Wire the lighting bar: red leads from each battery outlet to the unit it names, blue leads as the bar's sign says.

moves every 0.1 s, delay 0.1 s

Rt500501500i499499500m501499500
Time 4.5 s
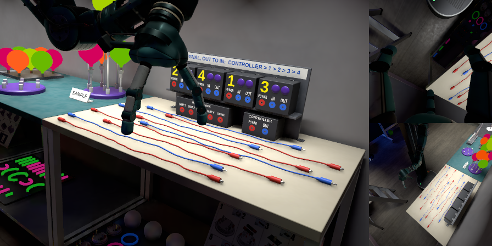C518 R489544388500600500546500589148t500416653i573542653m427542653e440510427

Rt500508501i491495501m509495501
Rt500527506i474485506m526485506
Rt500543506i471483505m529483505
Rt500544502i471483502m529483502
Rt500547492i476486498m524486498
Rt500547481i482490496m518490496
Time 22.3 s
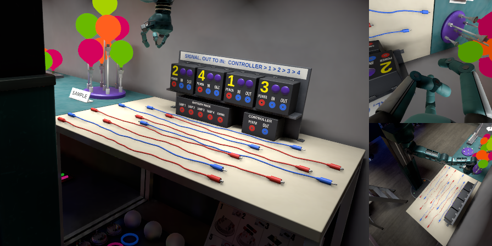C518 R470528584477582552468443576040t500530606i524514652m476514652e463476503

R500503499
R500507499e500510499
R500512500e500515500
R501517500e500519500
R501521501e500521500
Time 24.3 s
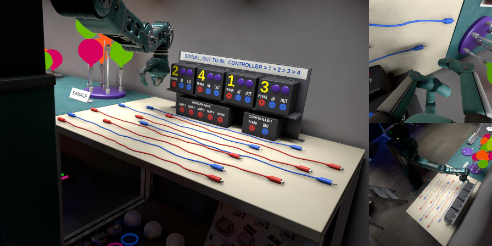C518 R470571584477582553468443576040t500530606i524514652m476514652e463519503

R500522500e500523500
R500522500e500523500
R500522500e500523500
R500519500e500523500
R500514500e500519500
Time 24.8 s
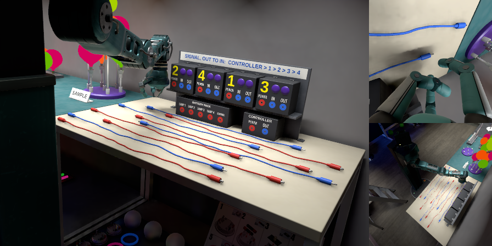C518 R470583584477582552468443576040t500530606i524514652m476514652e463532503

R500508500e500511500
hold
hold
hold
hold
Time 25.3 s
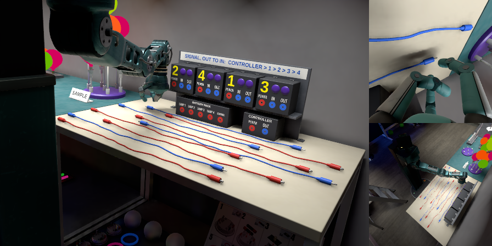C518 R470586584477582553468443575040t500530606i524514652m476514652e463535503

R500508500500501500500
R500514500
R500517500500501500500
R500515500
R499513500500501500500
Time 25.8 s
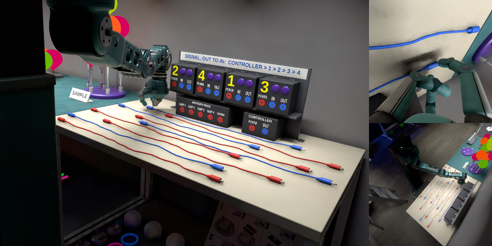C518 R470592584478582553469443576040t500530606i524514652m476514652e463536503

R499509500
R500505500
hold
Ri499500501m500500501
Rm500500502
hold
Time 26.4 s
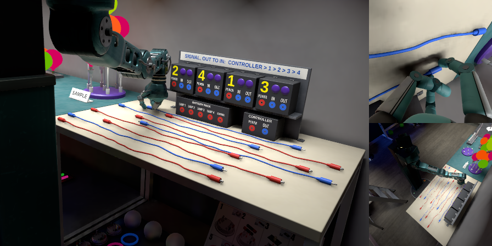C518 R470594584478582553470442576040t500530606i524514653m477513653e463536503

R500501500
R500500500
R500500500m499501500
Rm498501499
Rm498501498
Ri500500499
Ri501500499m500500499
R500499500m501500501
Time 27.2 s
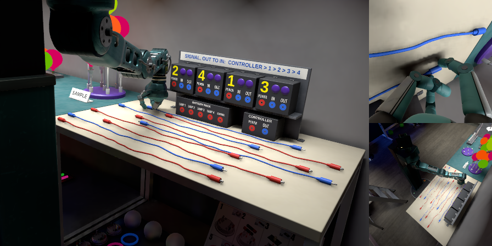C518 R470594584478582553470443576040t500530606i523513653m475514652e463536503

R500498500
hold
hold
Ri496498500m503498500
Ri488493500m512493500
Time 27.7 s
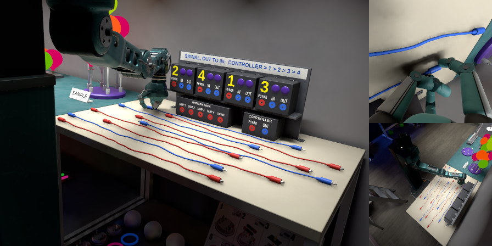C518 R470593584478582553470443576039t500530606i523514652m476514653e463536503

hold
hold
Rm508495498
R499501499i496498500m510494497
Ri494497499m512493496
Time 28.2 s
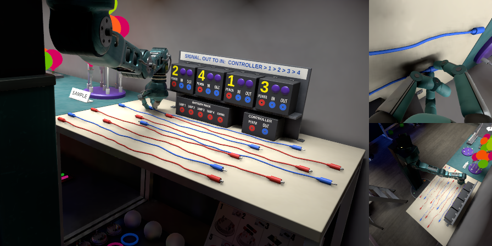C518 R470593584479582553470443576024t500530606i514508653m487508653e463536503

Ri492496498m511493495
Ri490494496m510494494
Ri488493493
Ri487492491m507496493
R500502500i486492490m506497493
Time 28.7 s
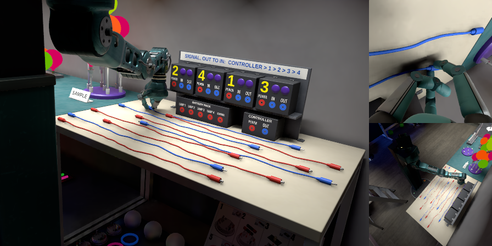C518 R469593584478582553470443576022t500530606i514508654m489506652e463537503

Ri486492490m505497494
Ri485492489m505497496
hold
hold
hold
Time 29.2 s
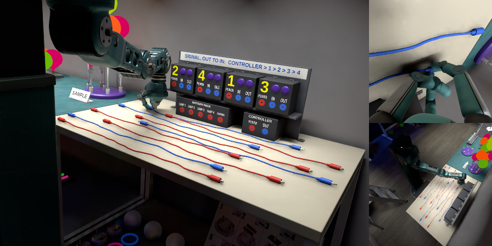C518 R470593584478582553470443576021t500530606i510506650m486508650e463536503

Ri510506499m492505499
Ri512507498m487507498
Ri512507498m488507497
Ri509505501m494504501
Ri501501503m502499503
Ri498499504m505497504
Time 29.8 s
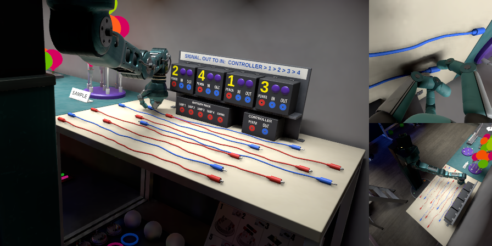C518 R470593584478582553470443576040t500530606i523513648m475515649e463536503

Ri496498503m506497502
Ri497498502m504498501
hold
hold
Ri491495500m509495500
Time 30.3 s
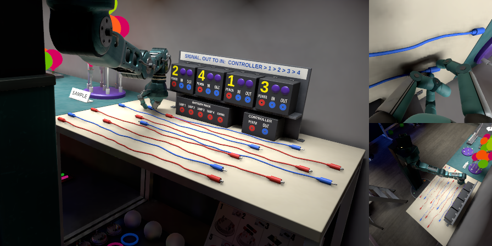C518 R470593584478582553470443576033t500530606i519511652m481511652e463536503

Ri477487487m522487488
Ri477487486m523487487
Ri477487483m523487483
Ri477487483m523487483
Rm522487483
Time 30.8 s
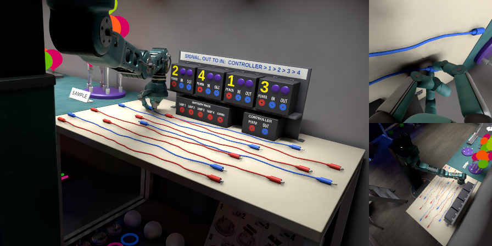C518 R470593584478582553470443576021t500529607i512507651m489506649e463536503

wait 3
R500498500
R500493500e500495500
R500486500e500488500
R500479500e500483500
R500477500e500482500
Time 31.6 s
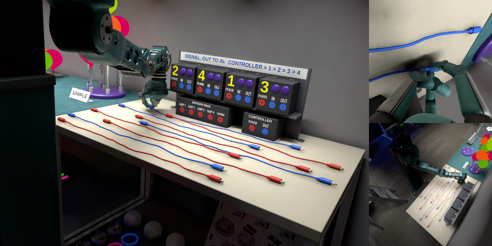C518 R470589584478582553470443576021t500530606i512507651m489506649e463532503

R500480500e500483500
R500484500e500484499
R500485500e500484499
R500484500e500484499
R500483499e500484499
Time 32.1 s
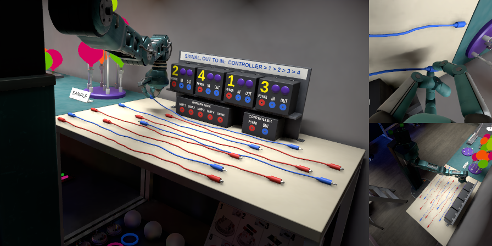C518 R470579584478582553470443576021t500530606i512507651m489506649e463523503

R500481500e500482499
R500483500e500482500
R500483500e500483500
R500484500e500483499
R500483500e500482500
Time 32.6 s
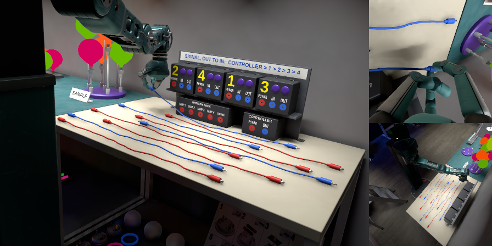C518 R470569584478582553470443576021t500530606i512507651m489506649e463514503

R500483500e500482500
R500483500e500483499
R500485500e500483499
R500489500e500484499
Re500490499
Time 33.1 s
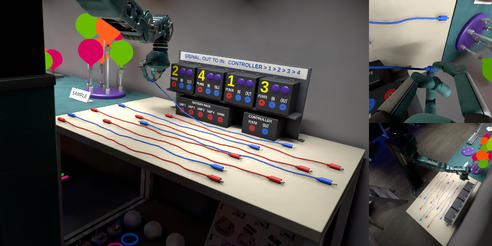C518 R470561584478582553470443576021t500530606i512507651m489506649e463504503

hold
hold
hold
hold
R507501492502502499500
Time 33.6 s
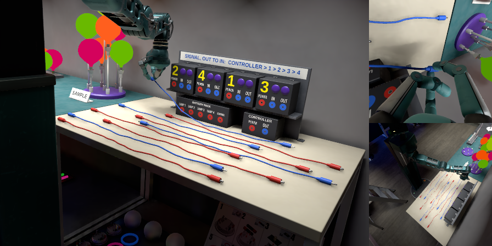C518 R470561584478582553470443576021t500530606i512507651m489506649e463504503

R514504485504504498500
R518507479506506498500
R521507476509507497500
R523509472512507496500
R527509468512509496500
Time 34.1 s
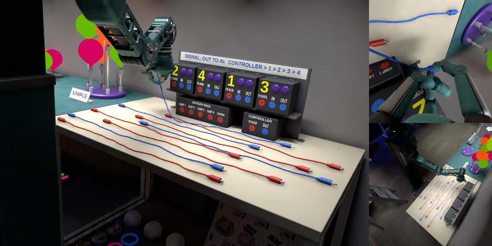C518 R479564573489575565474434571021t500530606i512507651m489506649e464530488

R532510464511510496500
R534510462509511496500
R535510461506512496500
R535510462505512497500
R534511462504512497500
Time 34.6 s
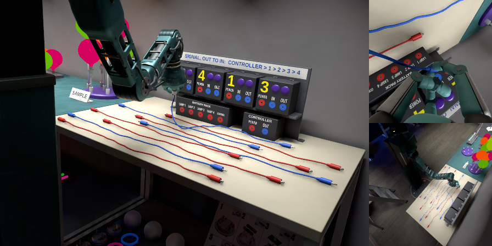C518 R497569553509565576483426565021t500530606i512507651m489506649e465549467

R534511462503512497500
R535510462502512497500
R536510462501512497500
R535510463500512498500
R536509464500512498500
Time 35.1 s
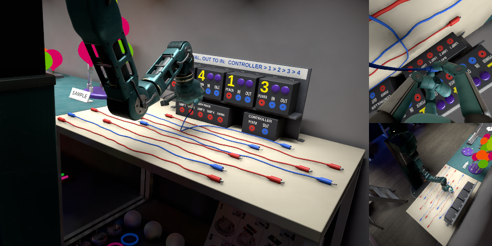C518 R516574532528561574494424565021t500530606i512507651m489506649e466556452

R537508465499512499500
R539506466498512499500
R540504467498513500500
R542503469498513501500
R543501471497513501500
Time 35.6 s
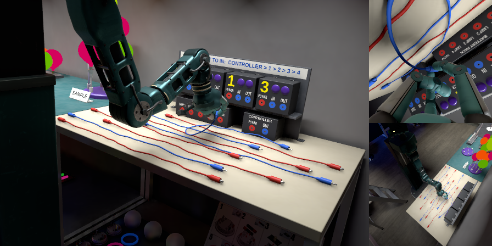C518 R537577513544563564508426567021t500530606i512507651m489506649e470556447

R544500472497514502500
R545499473497514503500
R544503479496513506500
R542509488494512508500
R535514499493510510500
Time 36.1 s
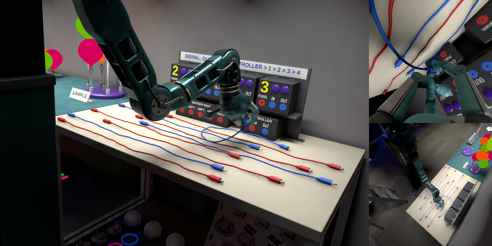C518 R560580501552571548531432567021t500530606i512507651m489506649e485549450

R525517509493506511500
R516516513494503509500
R509513511496501506500
R504508507498500503500
hold
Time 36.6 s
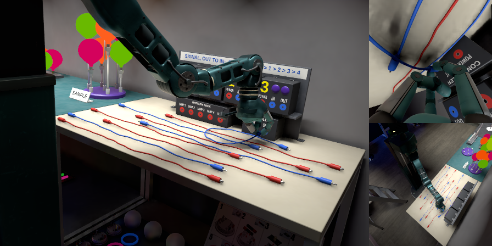C518 R569587505544581539543444570021t500530606i512507651m489506649e497537458

hold
hold
hold
hold
hold
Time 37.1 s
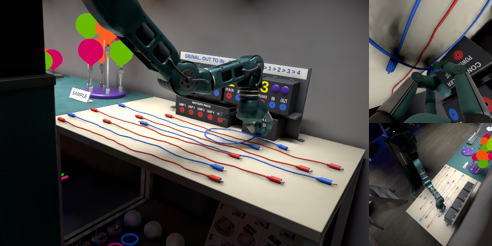C518 R569587505544581539543444570021t500530606i512507651m489506649e497537458

R500500500
hold
hold
hold
hold
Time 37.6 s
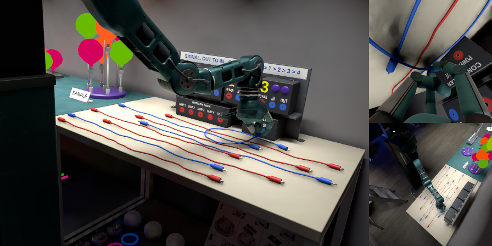C518 R569587505544581539543444570021t500530606i512507651m489506649e497537458

hold
hold
hold
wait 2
R503500506499501501500
R506501510
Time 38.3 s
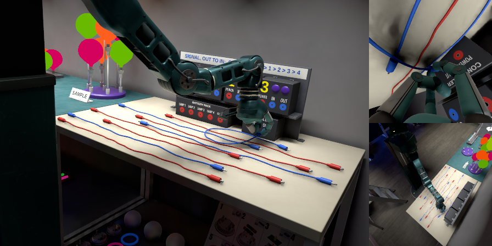C518 R569587506543582538544444570021t500530606i512507651m489506649e498535459

R506500510
R503500506
R502499504
R502500503
R502500503
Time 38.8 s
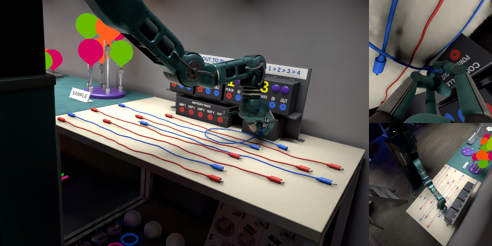C518 R572588509543582537545445570021t500529607i512507651m489506649e501531462

R502499503
R502500503
R501500502
hold
hold
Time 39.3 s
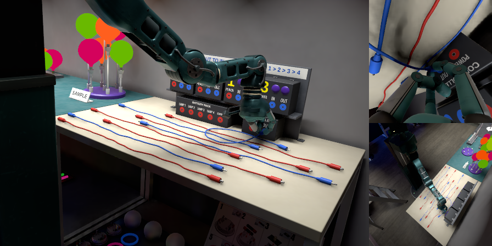C518 R572588510543582537545445570021t500530606i512507651m489506649e501530462

R501500503
R503500504
R503500505
R504500506
R505499507
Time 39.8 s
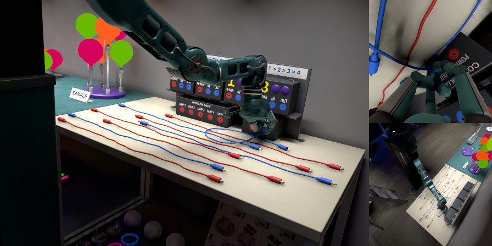C518 R573588510543582537545445570021t500529607i512507650m489506649e503527463

R505499508
R505499508
R505499508
R506499509
hold
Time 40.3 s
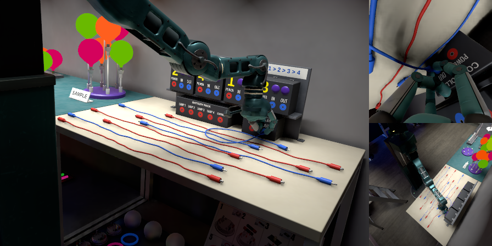C518 R573588511542583536545446571021t500530606i512507650m489506649e504524465

R506499509
hold
hold
R505499508
R504499505
R502499503
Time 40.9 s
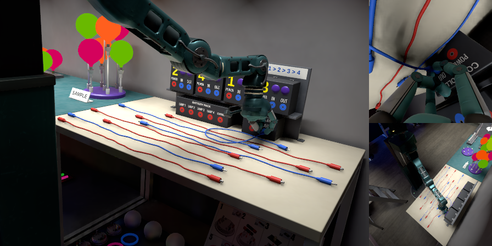C518 R573588512542583536545446571021t500529606i512507650m489506649e504524465

R501499502
hold
hold
Ri494496495m505497495
Ri512507498m488507498
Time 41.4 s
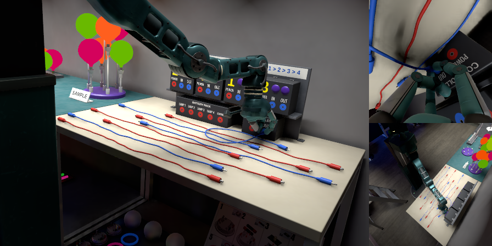C518 R573588511543582537545445571021t500530606i512507650m489506649e503526464

hold
Ri512507497m488507497
Ri506504502m494503502
Ri503502506m500500504
Ri493496504m503498504
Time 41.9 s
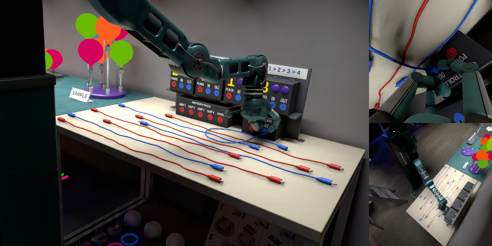C518 R574587512543582538544444570039t500529606i523513649m477513648e503526464

Ri488493502
Ri489494502
Ri498499501m501499501
Ri505503500
Ri510506498
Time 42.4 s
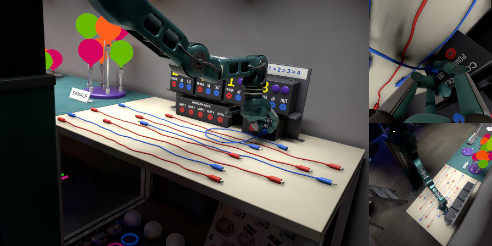C518 R574587512543582538544444570030t500530606i515509652m480511651e503526464

Rm501500501
Ri503502500
R498493497i500500502
R494479491501500498500i498499504
R488471487503499496500
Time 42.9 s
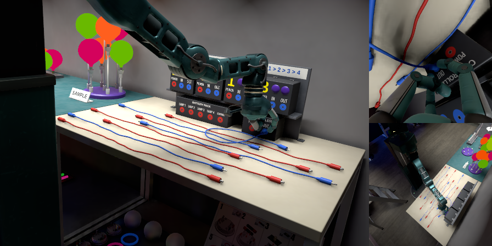C518 R573584510544581538544444570034t500530606i521512653m481511652e501529463

R482471487505496492500i498499500m500500501
R478478489505493491500
R475488494504488493500
R474496500502483495500
R474500504500481497500
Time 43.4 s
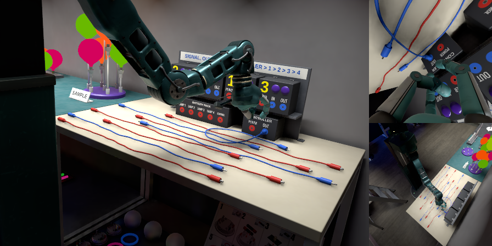C518 R561574507546573551524434572032t500530606i518511653m481511653e489545454

R474501508499481498500
R472501513499482499500
R468501519499482499500
R463501525499481500500
R461501528499482500500
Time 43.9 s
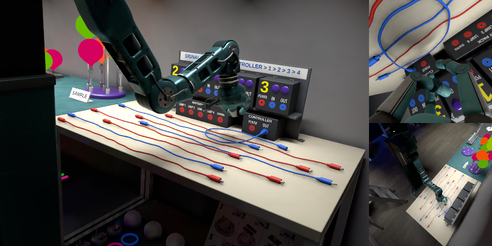C518 R544574516528573563497435576032t500530606i519511653m481511653e482549454

R462500529499482500500
R464500528499482501500
R467500528498482502500
R469500527498482503500
R469499527497482503500
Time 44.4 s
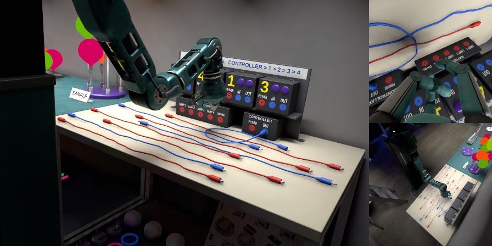C518 R525574531504575566473437573032t500530606i519511653m481511653e479547461

R469499527496482503500
R469499527495483504500
R470500527495483505500
R471500526494483506500
R472502525493484506500
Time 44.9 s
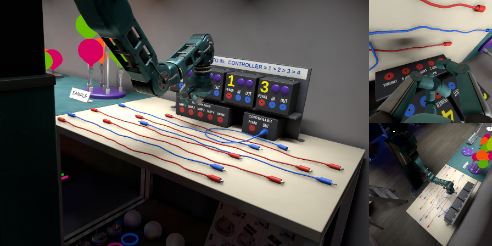C518 R508574546478580556455441567032t500530606i519511653m481511653e479539473

R474506524493485506500
R474513522494488505500
R475520519
R478523515
R485520510500500500500
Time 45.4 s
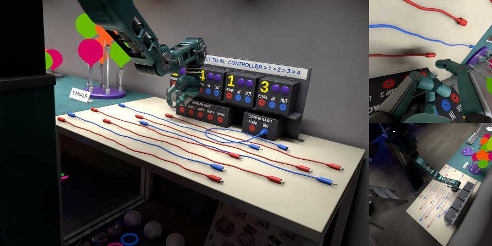C518 R495582557464582544448443564032t500530606i519511653m481511653e477529484

R491514505
R497507502
hold
hold
hold
hold
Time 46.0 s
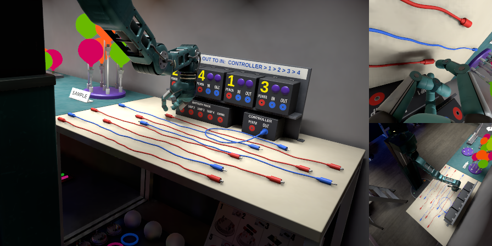C518 R492586558463582544448442563032t500530606i519511653m481511653e476529485

R500508500
R499516500500501500500
R499517500
R500513500
R500507500
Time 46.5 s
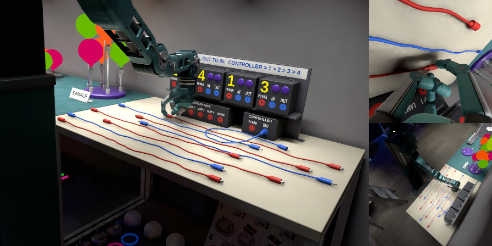C518 R492592558464582545449442564032t500530606i519511653m481511653e476529485

hold
R500500500
hold
Ri492495500m509495500
Ri476486486m523487487
Ri476486484m524486485
